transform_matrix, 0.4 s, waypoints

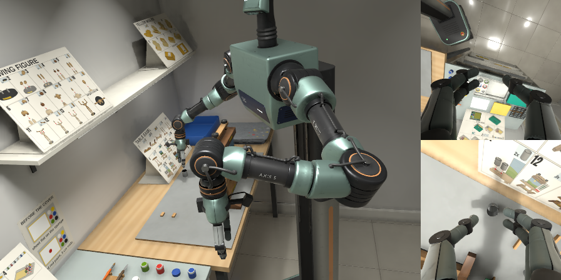R 325 -616 100, 10 0 -99, -8 -100 -1, 43, tips 0 -30 145, 12 29 147, -12 29 147. L 409 433 417, 0 1 -100, 35 94 1, 41, tips 0 29 145, 12 -29 147, -12 -28 146. Base. Camera 545 1058 992, -21 -88 -42, -94 29 -15
right matrix: 0.991 -0.080 0.105 0.325 -0.080 -0.997 0.003 -0.616 0.104 -0.012 -0.994 0.100; gripper: 0.043; thumb: 0.000 -0.030 0.145; index: 0.012 0.029 0.147; middle: -0.012 0.029 0.147
left matrix: -0.938 0.346 0.003 0.409 0.346 0.938 0.006 0.433 -0.001 0.006 -1.000 0.417; gripper: 0.041; thumb: 0.000 0.029 0.145; index: 0.012 -0.029 0.147; middle: -0.012 -0.028 0.146
base: 0.000 0.000 0.000

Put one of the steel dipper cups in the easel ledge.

right matrix: 0.991 -0.086 0.103 0.322 -0.086 -0.996 -0.006 -0.619 0.103 -0.003 -0.995 0.090; thumb: 0.000 -0.031 0.145
left matrix: -0.938 0.346 0.002 0.409 0.346 0.938 0.005 0.433 0.000 0.006 -1.000 0.417
